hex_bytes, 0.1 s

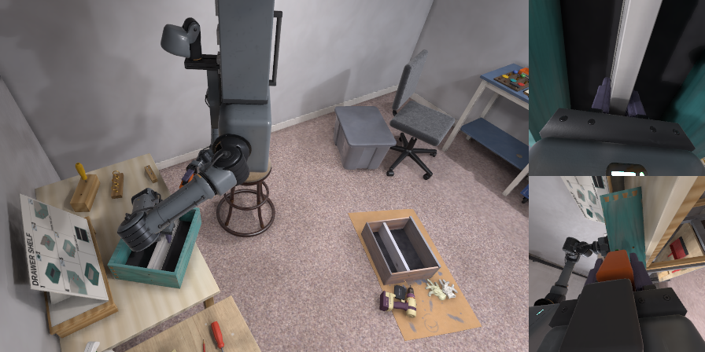R -332 1252 1125, -38 0 -93, -1 100 0, 46. L -371 1275 806, 0 100 -1, -99 0 13, 24. Base. Camera 2222, 4 72 69, 100 -5 0

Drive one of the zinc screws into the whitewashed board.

8008008008008008009CF800800800800800800FFC800800800
